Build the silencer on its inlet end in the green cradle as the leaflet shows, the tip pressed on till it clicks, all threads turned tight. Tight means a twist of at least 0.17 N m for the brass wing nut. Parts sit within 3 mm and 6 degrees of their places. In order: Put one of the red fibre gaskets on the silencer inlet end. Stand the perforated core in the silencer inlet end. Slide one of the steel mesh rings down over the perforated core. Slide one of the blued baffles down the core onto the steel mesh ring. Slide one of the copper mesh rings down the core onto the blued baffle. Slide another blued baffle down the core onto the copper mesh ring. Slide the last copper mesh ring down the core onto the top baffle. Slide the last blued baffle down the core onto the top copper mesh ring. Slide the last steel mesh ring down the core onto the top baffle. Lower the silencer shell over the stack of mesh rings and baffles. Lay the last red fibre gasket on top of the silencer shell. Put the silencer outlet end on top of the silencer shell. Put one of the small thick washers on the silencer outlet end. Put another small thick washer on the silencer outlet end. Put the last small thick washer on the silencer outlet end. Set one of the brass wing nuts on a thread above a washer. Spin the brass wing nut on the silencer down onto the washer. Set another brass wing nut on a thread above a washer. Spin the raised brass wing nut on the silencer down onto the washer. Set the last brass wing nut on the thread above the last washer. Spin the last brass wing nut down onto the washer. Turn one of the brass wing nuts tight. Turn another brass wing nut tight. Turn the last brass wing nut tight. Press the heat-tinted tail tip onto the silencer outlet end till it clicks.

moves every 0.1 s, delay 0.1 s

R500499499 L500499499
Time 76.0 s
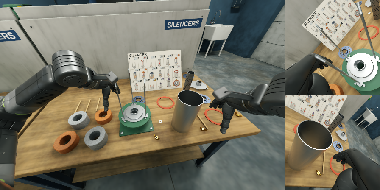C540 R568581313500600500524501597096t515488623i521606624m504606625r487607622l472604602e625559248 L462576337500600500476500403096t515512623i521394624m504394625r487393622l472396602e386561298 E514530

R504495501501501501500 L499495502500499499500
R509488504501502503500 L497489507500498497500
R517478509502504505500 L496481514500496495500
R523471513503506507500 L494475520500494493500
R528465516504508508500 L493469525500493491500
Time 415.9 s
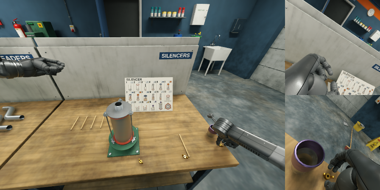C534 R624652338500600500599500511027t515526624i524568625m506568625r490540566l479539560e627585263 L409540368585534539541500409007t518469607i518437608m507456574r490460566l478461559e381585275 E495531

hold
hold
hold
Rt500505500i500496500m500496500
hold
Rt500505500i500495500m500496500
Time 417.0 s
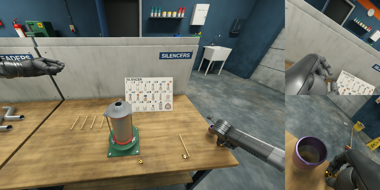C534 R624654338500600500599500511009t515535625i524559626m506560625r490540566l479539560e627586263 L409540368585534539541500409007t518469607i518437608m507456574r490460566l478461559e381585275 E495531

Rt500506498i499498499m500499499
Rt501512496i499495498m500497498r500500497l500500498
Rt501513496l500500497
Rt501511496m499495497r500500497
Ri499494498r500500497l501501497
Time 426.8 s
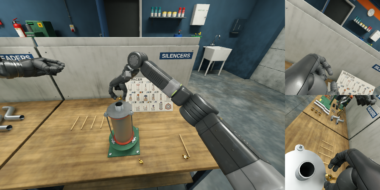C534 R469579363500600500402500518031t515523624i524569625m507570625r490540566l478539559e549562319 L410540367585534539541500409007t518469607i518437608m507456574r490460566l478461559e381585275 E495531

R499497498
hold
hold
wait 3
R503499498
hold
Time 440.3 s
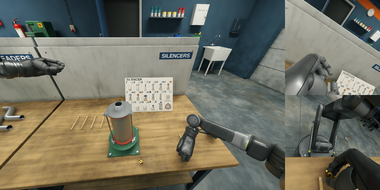C534 R561654320500600500446500416005t514535624i523557626m506554625r491540561l479540555e615587284 L409540368585534539541500409007t518469607i518437608m507456574r490460566l478461559e381585275 E495531

R500498499
R500491499t503515495r499501497l500501498
R499481499
R491471498500503500500
R481466496500507500500i498490496r500501499l500501499e502488503
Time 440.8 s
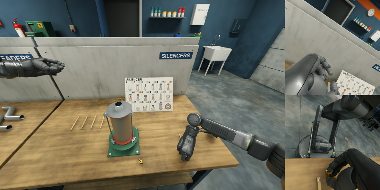C534 R560649320500600500446500416005t515535624i524557626m505553625r490541557l478541552e616585284 L409540368585534539541500409007t518469607i518437608m507456574r490460566l478461559e381585275 E495531

R471463495500511500500
R464462494500514500500
R460462493500515501500t502515495r500502499l500500499
R460461493500516501500
R461462493499515501500
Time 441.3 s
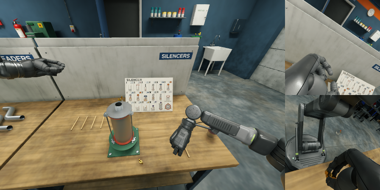C534 R543630318500600501429501430005t515535624i524557626m505553625r490542556l478542551e614581288 L409541368585534539541500409007t518469607i518437608m507456574r490460566l478461559e381585275 E495531

R461462493499515501500
R461462493500515500500e490489516
R461461493500516500500
R462462493500515501500i498489496m500496498
R462462493500515501500
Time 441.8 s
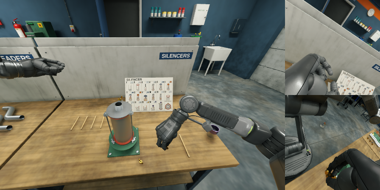C534 R524612315501600500414501450005t515535624i524557626m505553625r490543556l478541551e610577295 L410540368585534539541500409007t518469607i518437608m507456574r490460566l478461559e381585275 E495531

R462462493500515501500
R461462493500515500500
R461462493500515500500
R461461492500516501500e471473521
R462462493500516501500
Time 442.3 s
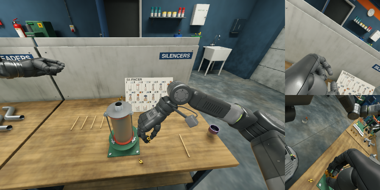C534 R504593312501600500403501474005t515535624i524557626m505553625r490543556l478541551e597569306 L410540368585534539542500409007t518469607i518437608m507456574r490460566l478461559e381585275 E495531

R462463494500515501500
R460465499500516501500
R458470506500517500500
R457479516500518500500
R459488525500519501500
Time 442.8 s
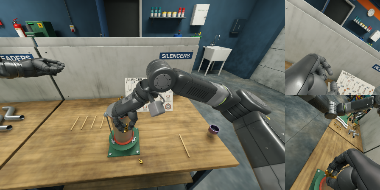C534 R480574313501600500400501507005t515535624i524557626m505553625r490543556l478541551e575551316 L410540368585534539542500409007t518469607i518437608m507456574r490460566l478461559e381585275 E495531

R463498534500518501500e467487505
R466505539501517501500
R472508537501514501500
R476508533501512501500
R482507526501510500500
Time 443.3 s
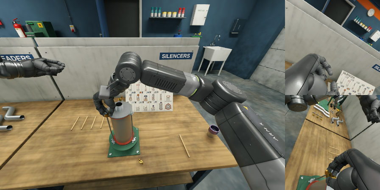C534 R462574331500600499406500535005t515535624i524557626m505553625r490543556l478541551e559548318 L410541368585534539542500409007t518469607i518437608m507456574r490460566l478461559e382585275 E495531

R488505519501507500500
R495502509i497488495m500497499
hold
hold
R502499500500501500500
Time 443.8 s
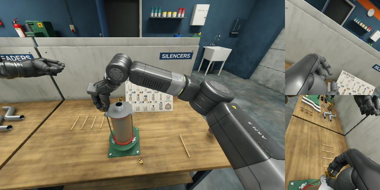C534 R457576337500600500410500543005t514535624i523556626m506554625r490543556l478541551e555548318 L410541367585534539542500409007t518469607i518437608m507456574r490460566l478461559e382585275 E495531

hold
R501499499
hold
R502500498
R504501498501500501500
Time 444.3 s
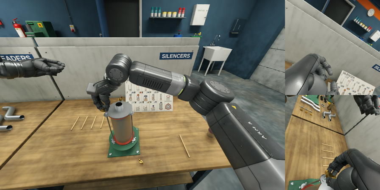C534 R457576337500600500410500543005t514535624i523557626m506554625r490543556l478541551e555548318 L410540368586534539541500409007t518469607i518437608m507456574r490460566l478461559e382585275 E495531

R504503499
R503504499
R501504499
R501504499
R501504499
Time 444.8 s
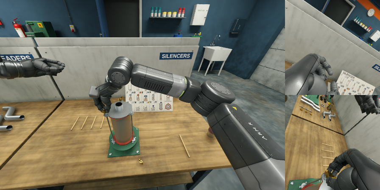C534 R457578337499600500410499543005t514535624i523557626m506554625r490543556l478541551e556549319 L410540368585534539541500409007t518469607i518437608m507456574r490460566l478461559e381585275 E495531

R501504498
R501503498
hold
R501498498
hold
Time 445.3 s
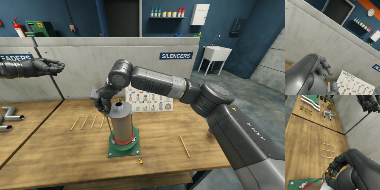C534 R457580337500600501410499543005t514535624i523556626m506554625r490543556l478541551e556550319 L410541367586534539541500409007t518469607i518437608m507456574r490460566l478461559e382585275 E495531

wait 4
Rt502508498i499493498m500498499
Rt500501500i500499500m500499500
R501498498t500499500i500501500m500501500
Rt500499500i500501500m500502500
Rt500498500i499502500m500503500
Rt500498500i499502500m500503500
Rt501493499i500508499m500511499r500499502l500499501
Rt501491500i501511499m500516499r500498506l501498505
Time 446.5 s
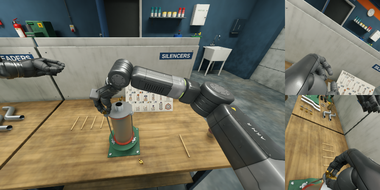C534 R457580337500600500410499543015t514530624i523561626m505560625r490543556l478541551e556550319 L410540367585534539542500409007t518469607i518437608m507456574r490460566l478461559e382585275 E495531

Rt501494500m501511500r500499505l500499504
Rm501504500r500499503l501499503
Ri500501500r500500502l500500502
Rm500499500r500500502
Rr500500502l500500502
R501498499r500500502
R500498498r500500502l501500502
R498497497r500500502
